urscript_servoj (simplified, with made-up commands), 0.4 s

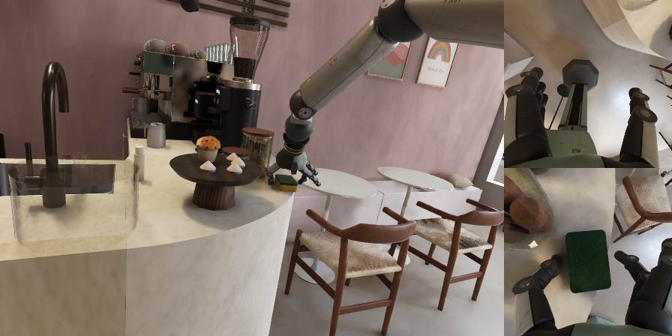R joints -62 126 -1 70 -29 2 -97, 497 -787 23, 16 -51 -84, -88 -46 11, 81, tips 0 -50 145, 23 102 129, 0 49 147, -23 102 129. L joints 146 -8 -118 77 -69 62 -98, 479 -80 396, 0 0 -100, 0 -100 0, 126, tips 0 76 145, 23 -74 147, 0 -74 147, -23 -74 147. Torso joints 729. Camera 285 124 322, 33 -90 -28, -92 -38 13
right: servoj([-1.0890, 2.1948, -0.0158, 1.2158, -0.5102, 0.0317, -1.6933])
right: rq_move(91)
right: set_thumb([0.000, -0.050, 0.145])
right: set_index([0.023, 0.102, 0.129])
right: set_middle([0.000, 0.049, 0.147])
right: set_ring([-0.023, 0.102, 0.129])
left: servoj([2.5539, -0.1409, -2.0553, 1.3413, -1.2106, 1.0855, -1.7063])
left: rq_move(0)
left: set_thumb([0.000, 0.076, 0.145])
left: set_index([0.023, -0.074, 0.147])
left: set_middle([0.000, -0.074, 0.147])
left: set_ring([-0.023, -0.074, 0.147])
set_torso([0.729])

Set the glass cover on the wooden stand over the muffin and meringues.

right: servoj([-0.9402, 2.1997, -0.0798, 1.3084, -0.5686, 0.0205, -1.7123])
right: rq_move(79)
right: set_thumb([0.000, -0.054, 0.144])
right: set_ring([-0.023, 0.102, 0.130])
left: servoj([2.5559, -0.1352, -2.0504, 1.3487, -1.2117, 1.0823, -1.7035])
